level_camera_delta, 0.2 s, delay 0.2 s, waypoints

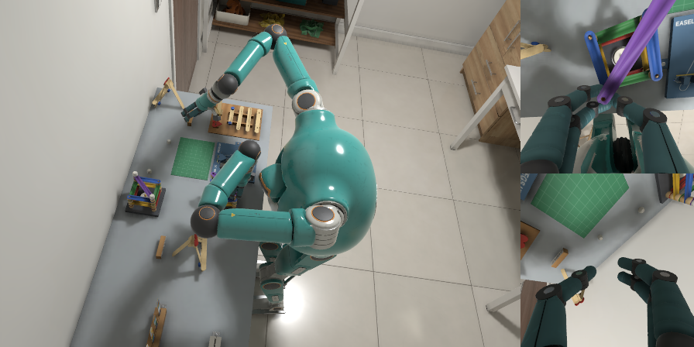R -100 1211 1097, -54 84 8, -63 -34 -69, 30, tips 0 -24 145, 12 23 146, -12 22 146. L 94 1297 814, -8 99 -8, 27 10 96, 0, tips 0 9 143, 12 -12 146, -12 -1 144. Base. Camera 1421, 11 81 57, 99 -14 0

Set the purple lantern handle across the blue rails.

R500500500500500500501t500500500i500501500m500500500 L500509500499500499500t500480489i500528483m500499500 B500500500
